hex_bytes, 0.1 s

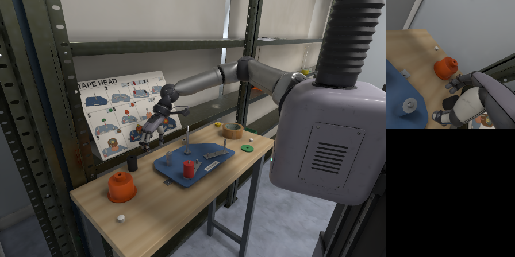R -133 374 659, 1 100 -3, -66 -2 -75, 46, tips 13 9 105, 21 67 106, 6 68 106, -8 34 51. Base. Camera 1370, 1 41 91, 100 -2 0

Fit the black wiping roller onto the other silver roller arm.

76689681080A7F78005B680080080080080080080080080080080280C800800800
